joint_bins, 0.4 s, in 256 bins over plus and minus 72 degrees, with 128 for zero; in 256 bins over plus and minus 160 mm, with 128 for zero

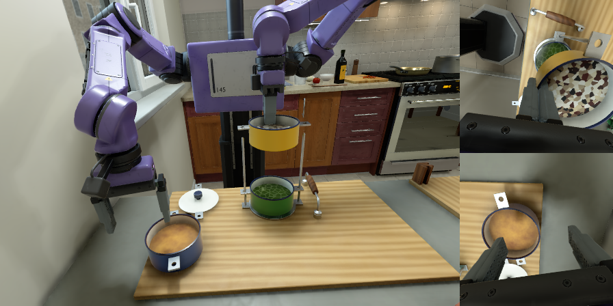R joints 118 10 26 66 129 70 -14, 622 -184 132, 0 0 -100, 29 -96 0, 94. L joints 145 30 52 124 -29 -77 5, 373 91 251, 0 0 -100, 100 8 0, 5. Torso joints 781. Base. Camera 949 37 422, -90 -9 -42, -7 100 -6

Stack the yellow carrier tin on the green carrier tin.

128 128 128 128 128 128 128 255 122 127 126 130 119 134 130 0 128 128 128 128
